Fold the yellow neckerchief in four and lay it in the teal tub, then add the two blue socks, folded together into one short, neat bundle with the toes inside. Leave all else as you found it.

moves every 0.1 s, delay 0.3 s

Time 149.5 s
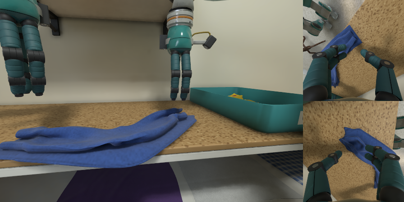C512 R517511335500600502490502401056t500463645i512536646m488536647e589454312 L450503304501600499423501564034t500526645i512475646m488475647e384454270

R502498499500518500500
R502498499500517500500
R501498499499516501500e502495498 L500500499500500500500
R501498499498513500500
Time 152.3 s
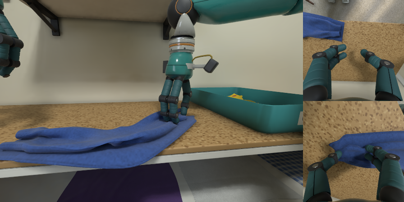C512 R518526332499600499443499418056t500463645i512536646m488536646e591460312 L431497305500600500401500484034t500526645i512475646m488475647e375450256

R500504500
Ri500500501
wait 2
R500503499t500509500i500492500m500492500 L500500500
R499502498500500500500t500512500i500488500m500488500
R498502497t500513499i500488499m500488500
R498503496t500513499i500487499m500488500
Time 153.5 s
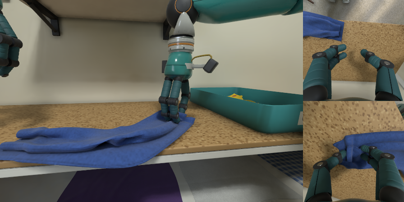C512 R517526330499600500443499418030t500476646i512524646m488523647e590460312 L431496305500600500401500484034t500526645i512475646m488475647e375450256

R498502496m500495499
R498501497t500506498i500495499m500496499
R498501497t500505499i500496499m500496499
R498501497i500496500
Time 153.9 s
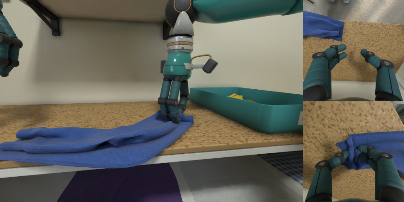C512 R516526329499600499443499418018t500483644i512518645m488518645e590460313 L431496305500600500401500484034t500526645i512475646m488475647e375450256

Rm500497500
Rt500503499i500497500
Rt500504499m500498500
Ri500497500m500498500
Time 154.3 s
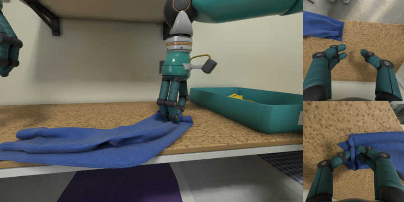C512 R516526328499600499443499418010t500487643i512514645m488514645e589460313 L431496305500600500401500484034t500526645i512475646m488475647e375450256

Ri500498500
Rt500502500
R500501500t500500501i500499500m500500501
hold
R500499500t500504499i500497499m500497499
R500498500t500505498i500496499m500496499
R500498500
Ri500496499
Rt500504499
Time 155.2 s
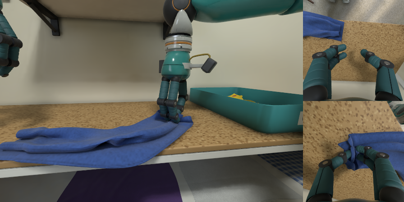C512 R515526328499600499443499418006t500489644i512513645m488512645e589460313 L431496305500600500401500484034t500526645i512475646m488475647e375450256

hold
Rm500497499
Ri500496499
R500499500
R499494498500501500500
R496489495500503500500t500504498
R493483492501505499500i500496499e493488501 Le500500500
R490480489501506497500e488484502
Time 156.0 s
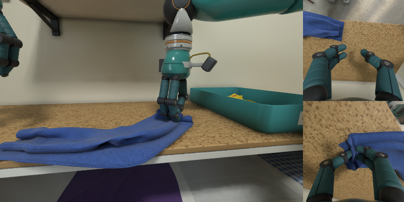C512 R515525328499600499443499418005t500490644i512512645m488511645e589459313 L431496305500600500401500484034t500526645i512475646m488475647e375450256

R487477485502508495500
R484477482503510493500
R481479481505511492500
R480483481506511490500
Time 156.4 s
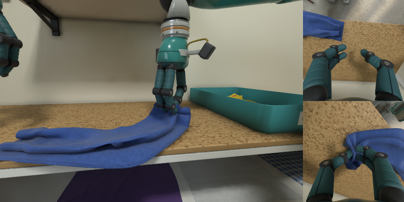C512 R512518324502600501436502423004t500490643i512511645m488511645e584454313 L431497305500600500401500484034t500526645i512475646m488475647e375450256

R480489482506511489500
R480495484507511488500t500504499
R480501485508510487500e451489499
R480505486509509487500e449485494
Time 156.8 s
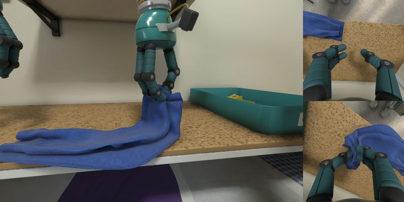C512 R505509316516598508426517435004t500490643i512511645m488511645e568447315 L431497305500600500401500484034t500526645i512475646m488475647e375450256

R480509487509508488500t500505498i500496499m500496499e447486490
R480512488509508488500e448486486
R483516489508507490500e452492485
R485516491507506492500e460500487
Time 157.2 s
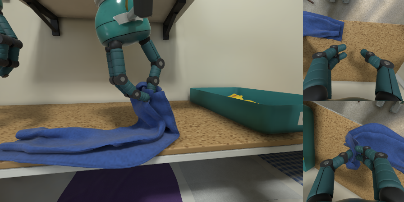C512 R497510310535592516423538450004t500490644i512511645m488511645e546441313 L431497305500600500401500484034t500526645i512475646m488475647e375450256

R489514493505504495500
R492511496504503498500
R496507498
hold
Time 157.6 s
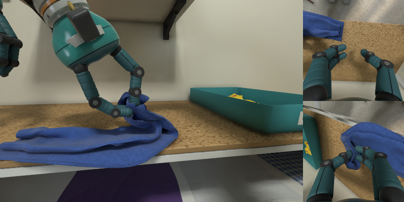C512 R490516306550584523425555463003t500490644i512511646m488510645e529440307 L431496305500600500401500484034t500526645i512475646m488475647e375450256

hold
hold
R499500498501501500500 L493500499e498496494
R497501496501503500500 L486500498
R496501494502504501500 L478500496
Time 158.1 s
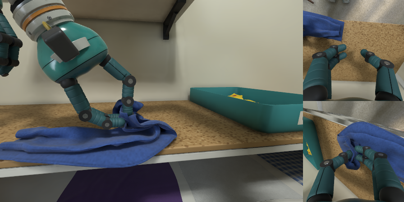C512 R489518305551583524425556466003t500490644i512511646m488510645e527441307 L431496305500600500401500484034t500526645i512475646m488475647e375450256

R497502494502503501500 L474501496
L482500497
hold
R500500500 L500500500
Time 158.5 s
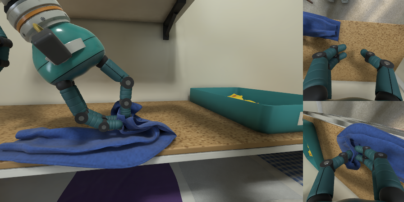C512 R488519303551583524423556470003t500490644i512511645m488510645e525442306 L424497304500600500401500484034t500526645i512475646m488475647e372449249

hold
L498500500
Rt500497500i500503500m500504501 L490499499
Rt500483502i500516501m500516502 L480499497
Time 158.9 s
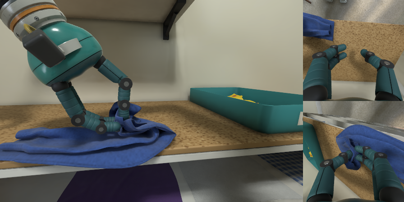C512 R488519303551583524423556471003t500490644i512511645m488510645e525442306 L421497303500600500401500484034t500526645i512475646m488475647e371449248

Rt500474502i500524501m500524502 L470499495
Rt500476501i500522501m500522501 L464498494
Rt500486500 L461498494
R499500500500501500500i500506500 L463498494
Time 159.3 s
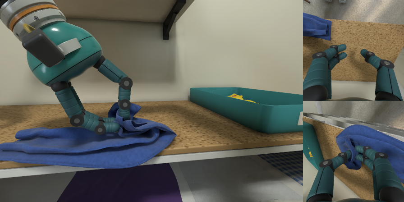C512 R488519302551583524423556470019t500482645i512518646m488518646e525442306 L415496302500600500401500484034t500526645i512475646m488475647e369449242

R495500500499502504500 L467499495
R490499501497503508500 L474499496
R486499501495505511500 L486499498
R483499501494506513500
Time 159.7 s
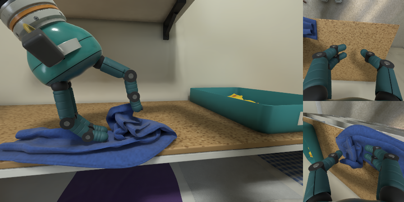C512 R487519302551583523422556471055t500463646i512535647m488535647e525442306 L399496300501600500401501484034t500526645i512475646m488475647e367449232

R481499501494507514500
R481498501494507514500
R481498500494507514500 L500500500
R481496500495508514500
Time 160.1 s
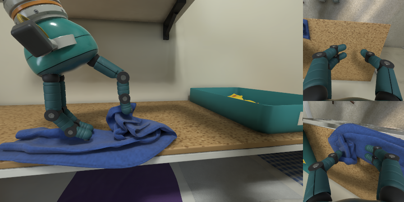C512 R480519302537592513412539474056t500463646i512536647m488536647e530443309 L394495299500600500401500484034t500526645i512475646m488475647e367449230

R482493501497509514500e511498503
R482491500498510513500
R479490499500509512500
R476491498500508511500 L500500500
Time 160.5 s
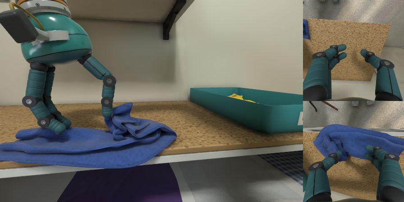C512 R471517302518598502403519482056t500463646i512536647m488536647e534444311 L394495299500600500401500484034t500526645i512475646m488475647e367449230

R475494497500505508500
R476498496500503505500
R485500497
R495500499
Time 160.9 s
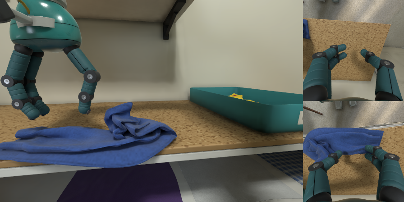C512 R462513301502600500400502495056t500463646i512536647m488536647e534444311 L394495299500600500401500484034t500526645i512475646m488475647e367449230

hold
hold
R514494502
R529489504e528487505
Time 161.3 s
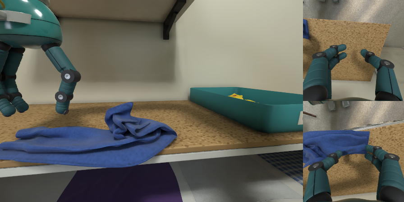C512 R456513300499600500400499496056t500463646i512536647m488536647e531445310 L394495299500600500401500484034t500526645i512475646m488475647e367449230

R541485507500500499500
R546484508500499497500
R549487508500497495500
R550491507501496492500
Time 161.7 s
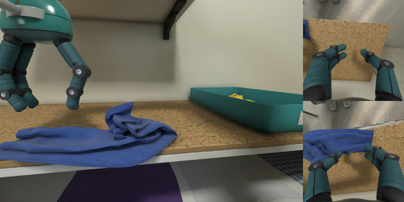C512 R464510302499600500400499496056t500463646i512536647m488536647e542441312 L394495299500600500401500484034t500526645i512475646m488475647e367448230

R551495507501495490500e533493499
R551497508501494490500e531492497
R547500508500494489500e526494497
R543504506500496488500
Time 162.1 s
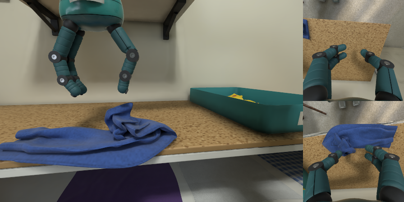C512 R486505305507600501401507492056t500463646i512536647m488536647e558438313 L394495299500600500401500484034t500526645i512475646m488475647e367449230

R533510504501498487500
R524516503502499487500
R512520502501499491500
R504521501500500495500
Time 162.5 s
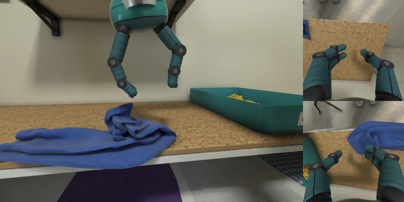C512 R506506309523597503404523485056t500463646i512536647m488536647e567437312 L394496299500600500401500484034t500526645i512475646m488475647e367449230

R496518500
R490514498
R483508497
R480504497
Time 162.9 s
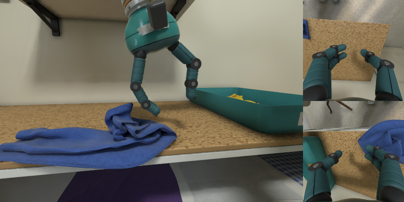C512 R511514309534594505407534485056t500463646i512536647m488536647e563441314 L394496299500600500401500484034t500526645i512475646m488475647e367449230

R478502497e477499499
R478501497
R478501497
R478501497
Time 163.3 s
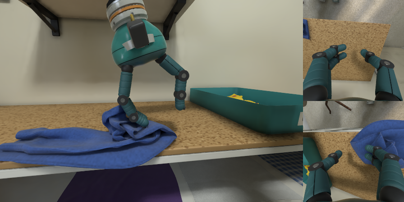C512 R504517308534594505407534485056t500463646i512536647m488536647e555442314 L394496299500600500401500484034t500526645i512475646m488475647e367449230

R478500497
R478497497500500502500
R477493497500500505500
R475490497499500508500
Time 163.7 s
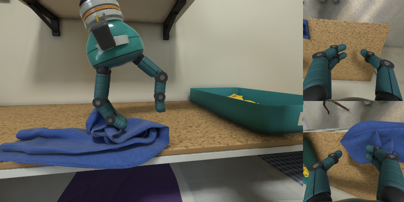C512 R494518307534594505407534485056t500463646i512536647m488536647e545444313 L394496299500600500401500484034t500526645i512475646m488475647e367449230

R469491495499501510500
R463493494499504512500e487498496
R456496493499506514500
R453498493499507515500
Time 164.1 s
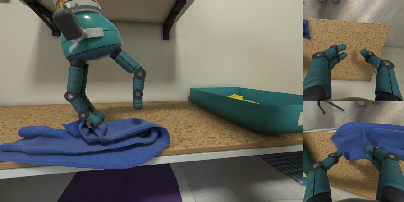C512 R483515305526596504405526485056t500463646i512536647m488536647e540444312 L394496299500600500401500484034t500526645i512475646m488475647e367449230

R456500493499506514500
R465500494499505511500
R480500496
R493500499500501503500
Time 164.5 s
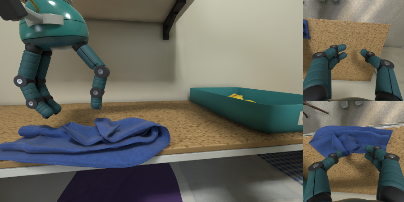C512 R464513302507600501400507493056t500463646i512536647m488536647e533445311 L394495299500600500401500484034t500526645i512475646m488475647e367449230

hold
hold
hold
hold
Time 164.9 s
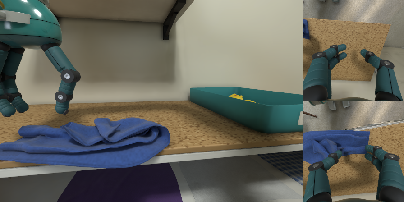C512 R456513300499600500400499497056t500463646i512536647m488536647e531446310 L394495299500600500401500484034t500526645i512475646m488475647e367449230

R500507500m500499500
R500514500t500505499i500496499m500496499e497503500
R499517499t500503500i500497500m500497500
R499517499t500507499i500494499m500495499
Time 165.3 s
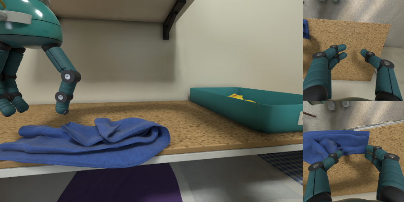C512 R456514300498600500400498496056t500463646i512536647m488536647e531447311 L394495299500600500401500484034t500526645i512475646m488475647e367449230

R500519500t500500501i500500501m500500501
R500519501t500499500
R500514500i500501500m500501500
R500509500
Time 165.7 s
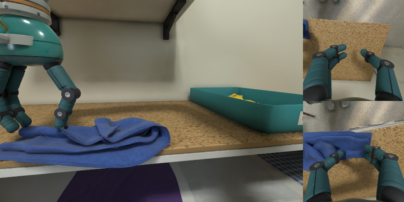C512 R456522300498600500400498496046t500468645i512532646m488532646e530450311 L394495299500600500401500484034t500526645i512475646m488475647e367449230

hold
R500502500500500499500
hold
R501502500
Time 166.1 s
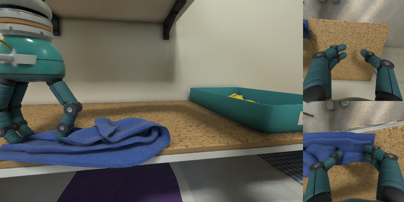C512 R456525300498600500400498496049t500466645i512533646m488533646e530452311 L394495299500600500401500484034t500526645i512475646m488475647e367449230

R501502500t500499501
R501503500m500500501
R500505500i500501501
Rm500500501
hold
R501505500
hold
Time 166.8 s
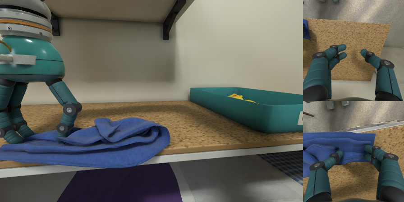C512 R456526300499600500400499496050t500466646i512533647m488533647e530452311 L394495299500600500401500484034t500526645i512475646m488475647e367449230

Rt500504500i500495500m500496500
R503503500t500512500i500487500m500488500
R504502500500500500500
R505502500t500512500i500487500m500488500
R505502500t500506500i500493500m500489500
R505502500t500506500i500494500m500494500
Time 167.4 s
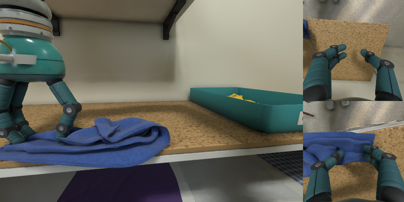C512 R456525300498600500400498496035t500473646i512525647m488527647e530452312 L394495299500600500401500484034t500526645i512475646m488475647e367449230

R505503500i500497499m500494499
R505503500t500504499i500496499m500496499
R505503500t500507498i500493498m500493498
R505502500t500509496i500492497m500491497
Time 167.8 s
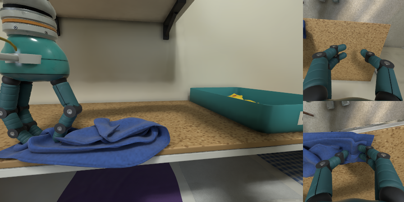C512 R458525300498600500400498496022t500480646i512517647m488521647e532452312 L394495299500600500401500484034t500526645i512475646m488475647e367449230

R505502500
R504502501t500504499i500496499m500494499
Rt500500501i500499500m500498500
R501501500
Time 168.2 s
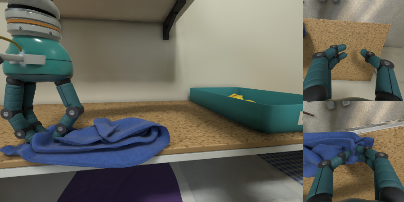C512 R460526300498600500400498496008t500488643i512511645m488515645e533452313 L394495299500600500401500484034t500526645i512475646m488475647e367449230

Rt500499501i500500501
Rt500498501m500500501
Ri500501501
Rt500499500i500499500m500499500
R501500500t500503499i500497499m500496499
R501499500t500506498i500495498m500494498
hold
R500499500
Ri500496499
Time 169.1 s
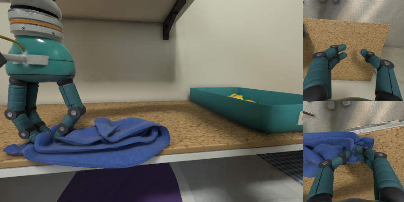C512 R460525300498600500400498496007t500488644i512510646m488514646e534452313 L394495299500600500401500484034t500526645i512475646m488475647e367449230

hold
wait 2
R503494500t500504499
R507488500500499500500
R510483500500497501500m500496499e513488501
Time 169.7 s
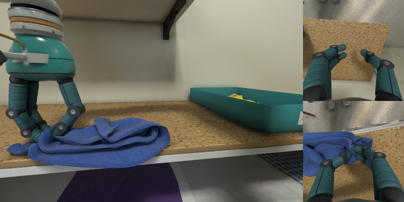C512 R460525300499600500400499496003t500490643i512508645m488512645e534452313 L394495299500600500401500484034t500526645i512475646m488475647e367449230

R513480501499497503500e519487502
R518479501498496507500t500504498
R522480502497495511500i500496499
R524482503496495514500m500496499
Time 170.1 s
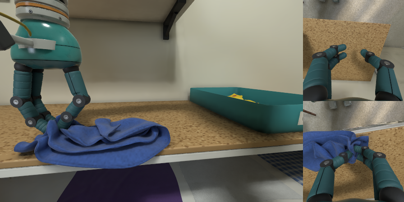C512 R464519301497600500400497493002t500490644i512508645m488512645e539448313 L394495299500600500401500484034t500526645i512475646m488475647e367449230

R524484503496496516500
R522489503496496517500
R520494503496496517500
R517499503496497517500e549515494
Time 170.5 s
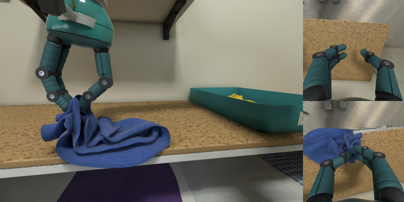C512 R473510301477597494404476487002t500491644i512507645m488512645e561448316 L394495299500600500401500484034t500526645i512475646m488475647e367449230

R516501503496497517500 Le500500500
R515503502496497517500t500504499
R515503503497497518500
R515506503497498518500
